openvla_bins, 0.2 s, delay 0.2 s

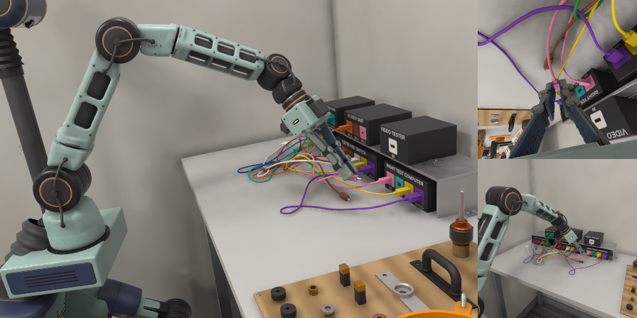R 244 24 1003, 58 81 -10, 59 -33 73, 11. Base. Camera 444, -14 -94 -32

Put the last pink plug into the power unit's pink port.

126 119 136 124 102 119 0 128 128 128
